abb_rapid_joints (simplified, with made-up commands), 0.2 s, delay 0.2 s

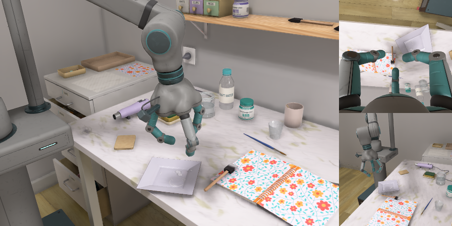R joints -39 19 16 82 7 57 -122, 518 360 186, 2 15 -99, -93 37 4, 48, tips 0 -41 173, 26 15 161, -26 15 161. Camera 1063 -112 620, -71 56 -43, 64 77 -5
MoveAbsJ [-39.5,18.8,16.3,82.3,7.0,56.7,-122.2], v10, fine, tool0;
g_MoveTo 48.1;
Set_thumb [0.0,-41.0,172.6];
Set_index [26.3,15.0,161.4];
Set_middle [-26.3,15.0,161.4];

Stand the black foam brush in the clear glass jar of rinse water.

MoveAbsJ [-40.5,26.7,16.7,75.8,10.4,54.6,-140.4], v200, fine, tool0;
g_MoveTo 29.8;
Set_thumb [0.0,-25.6,161.1];
Set_index [20.6,12.3,160.9];
Set_middle [-20.6,12.3,160.9];
